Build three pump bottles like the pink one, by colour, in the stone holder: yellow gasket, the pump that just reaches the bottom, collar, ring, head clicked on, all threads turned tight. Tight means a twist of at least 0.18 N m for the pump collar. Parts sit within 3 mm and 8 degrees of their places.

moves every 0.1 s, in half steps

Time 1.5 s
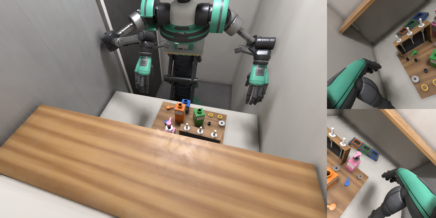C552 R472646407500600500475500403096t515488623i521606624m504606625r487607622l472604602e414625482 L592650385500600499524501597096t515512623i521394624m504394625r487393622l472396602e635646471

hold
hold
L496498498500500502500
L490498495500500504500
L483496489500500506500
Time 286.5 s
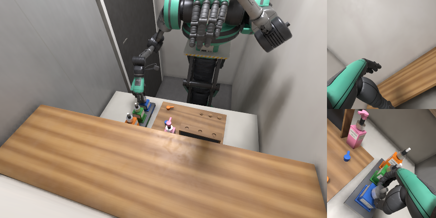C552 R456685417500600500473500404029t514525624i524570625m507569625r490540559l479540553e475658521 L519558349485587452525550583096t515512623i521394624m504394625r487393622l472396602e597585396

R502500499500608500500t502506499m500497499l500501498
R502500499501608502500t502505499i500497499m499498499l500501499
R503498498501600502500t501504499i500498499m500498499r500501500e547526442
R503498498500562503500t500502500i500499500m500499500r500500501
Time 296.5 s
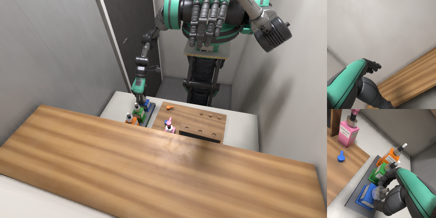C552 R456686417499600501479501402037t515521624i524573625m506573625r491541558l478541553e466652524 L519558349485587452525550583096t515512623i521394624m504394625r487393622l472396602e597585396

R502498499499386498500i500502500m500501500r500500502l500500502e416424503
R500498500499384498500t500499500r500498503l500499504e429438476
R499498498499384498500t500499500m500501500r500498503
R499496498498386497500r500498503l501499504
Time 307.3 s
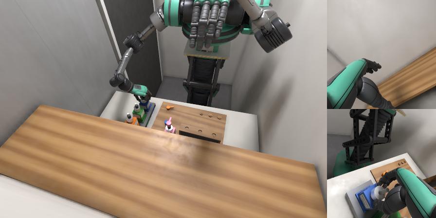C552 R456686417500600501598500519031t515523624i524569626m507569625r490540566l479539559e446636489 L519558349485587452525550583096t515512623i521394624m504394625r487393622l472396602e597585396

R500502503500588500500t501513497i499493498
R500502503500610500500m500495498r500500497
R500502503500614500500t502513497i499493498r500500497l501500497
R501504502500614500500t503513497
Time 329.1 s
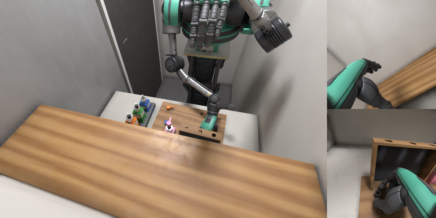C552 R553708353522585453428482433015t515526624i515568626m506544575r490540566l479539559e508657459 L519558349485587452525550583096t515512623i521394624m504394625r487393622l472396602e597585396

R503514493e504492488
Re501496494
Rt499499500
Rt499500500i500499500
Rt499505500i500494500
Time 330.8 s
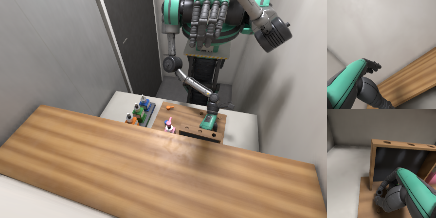C552 R553706354522585453428482433005t516531624i516560626m506544570r490540562l479540556e504656457 L519558349485587452525550583096t515512623i521394624m504394625r487393622l472396602e597585396

R491468519t501504499
R493476515t501505499m500500499
R497488507
hold
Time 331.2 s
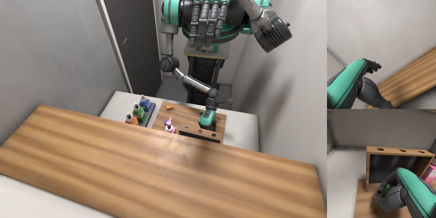C552 R551701357522585453427482434006t516531624i516560626m506544567r490541560l478541554e500656458 L519558349485587452525550583096t515512623i521394624m504394625r487393622l472396602e597585396

hold
R500498500
hold
R496496505
R486490518500496500500
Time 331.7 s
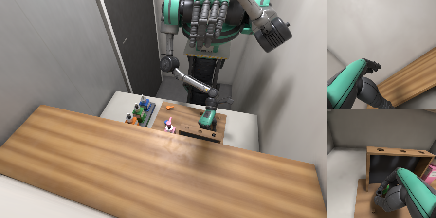C552 R551700357522585453428482433006t516531624i516560626m506544567r490541560l478541554e500657459 L519558349485587452525550583096t515512623i521394624m504394625r487393622l472396602e597585396

R468482535500490500500
R442476546500482500500
R424472552502476499500e387492551
R414468551500474497500e376478553
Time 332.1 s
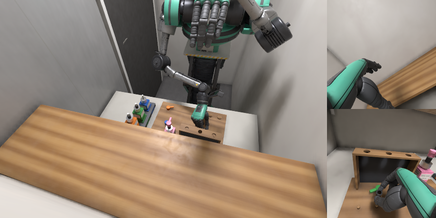C552 R543697365526585455434482427006t516531624i516560626m506544567r490541560l478541554e483657467 L519558349485587452525550583096t515512623i521394624m504394625r487393622l472396602e597585396

R411470551500474497500t501506498i501495498e380466558
R411470551500474500500t501507498i501494498r500501499e387456563
R411468551500472500500t501508498i501493498m500500499l500500499e393442564
R411470551502472499500t500508498m500500498r500501498e399430564
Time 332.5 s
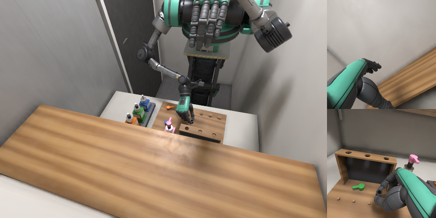C552 R523689377535585462450483415005t517531624i516560625m506544567r490542559l478541554e460649479 L519558349485587452525550583096t515512623i521394624m504394625r487393622l472396602e597585396

R409470552502474499500e407418566
R410470549500474500500i501492498m500500498l500501499e417408566
R410468549500472500500
R411470551502472499500
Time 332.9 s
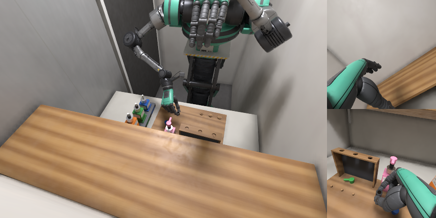C552 R505683388542586470467483407005t517532624i516559626m507544565r490542558l478541553e443630492 L519558349485587452525550583096t515512623i521394624m504394625r487393622l472396602e597585396

R414472548502474499500
R422474543502478499500
R433476537502480499500
R440480533502482499500t500507498i501493498
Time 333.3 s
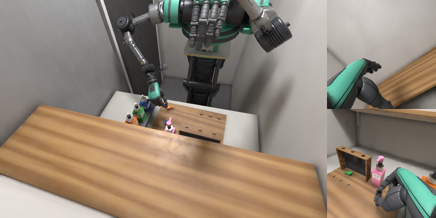C552 R490678396546586477481484403005t517531624i516559626m507544565r490542558l478541553e435612503 L519558349485587452525550583096t515512623i521394624m504394625r487393622l472396602e597585396

R448482527500484500500i501494498
R454484525500486500500t500505499i501496499m500500501r500500501l501499501
R459486524502488499500m500500502
R461486525502488499500r500500502
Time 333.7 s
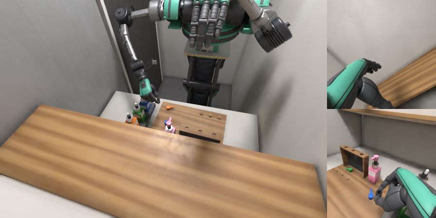C552 R478674403549586483492484402006t517531624i516560626m507544566r490542559l479541553e435603509 L519558349485587452525550583096t515512623i521394624m504394625r487393622l472396602e597585396

R454484528500484500500m500500502l500500501
R444480535500480500500
R438476537500478500500
R432474539502478499500
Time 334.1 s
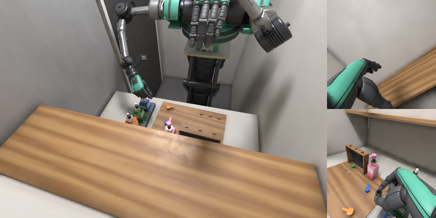C552 R467671410550586489504485401006t517531624i516560626m507544567r490542560l478541554e435599514 L519558349485587452525550583096t515512623i521394624m504394625r487393622l472396602e597585396

R433478537500478497500
R444492532499482498500
R465506523500488500500
R484508512
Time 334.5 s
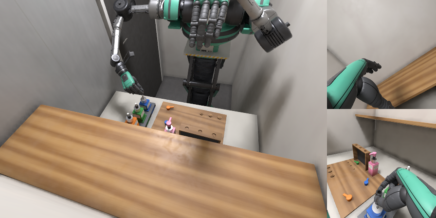C552 R456669417552585495516485403006t517531624i516560626m507544568r490542560l478541554e436597516 L519558349485587452525550583096t515512623i521394624m504394625r487393622l472396602e597585396

R495502503500498500500
R500500500
hold
hold
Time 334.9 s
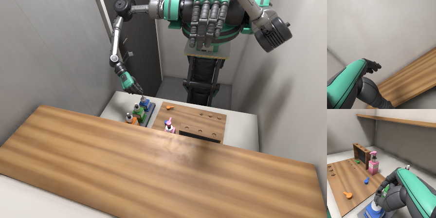C552 R455669417552585496517485403006t517531624i516560626m507544568r490542560l478541554e435597516 L519558349485587452525550583096t515512623i521394624m504394625r487393622l472396602e597585396

R500510500
R501518502
R501520502
R500516500
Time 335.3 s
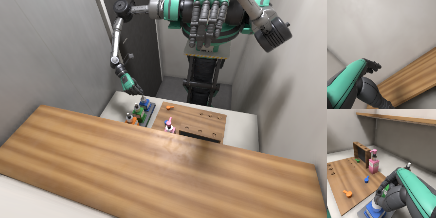C552 R455672417552585496517485403006t517531624i516560626m507544568r490542560l478541554e435598515 L519558349485587452525550583096t515512623i521394624m504394625r487393622l472396602e597585396

R500514500
R500514500
R500510500
hold
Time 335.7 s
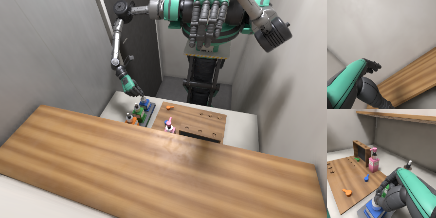C552 R455675417552585496517485403006t517531624i516560626m507544568r490542560l478541554e435599514 L519558349485587452525550583096t515512623i521394624m504394625r487393622l472396602e597585396

hold
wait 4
R501498502
hold
hold
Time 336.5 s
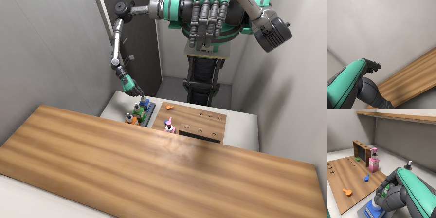C552 R455675417552585496517485403006t517531624i516560626m507544568r490542560l478541554e435599514 L519558349485587452525550583096t515512623i521394624m504394625r487393622l472396602e597585396

hold
hold
R500510500
R500520500
R500526500
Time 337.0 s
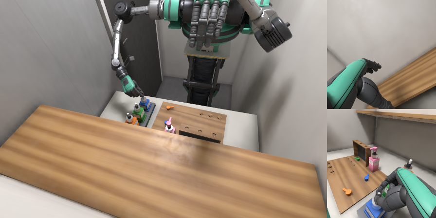C552 R455677417552585496517485403006t517531624i516560626m507544568r490542560l478541554e435600514 L519558349485587452525550583096t515512623i521394624m504394625r487393622l472396602e597585396

R500526500
R500522500
R501516502t500504499i500496499
R500508500t500501500i500499500
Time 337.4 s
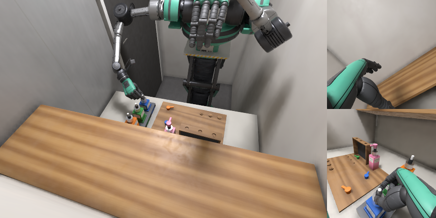C552 R455681417552585496517485403006t517531624i516560626m507544568r490542560l478541554e435602512 L519558349485587452525550583096t515512623i521394624m504394625r487393622l472396602e597585396

R500502500t500499500i500501500
Rt500499500i500501500
Rt500498500i500502500
Rt500497500i500502500
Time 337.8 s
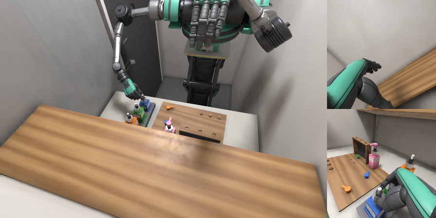C552 R455682417552585496517485403008t517530625i516562626m507544568r490542560l478541554e435602512 L519558349485587452525550583096t515512623i521394624m504394625r487393622l472396602e597585396

Rt500494500i500507500m500500501r500500501l500500501
Rt499495500i499507500m500500502r500499503l500499502
Rt499497500i499506499r500498503l501498503
Ri499502499m500500502r500498503l501498503
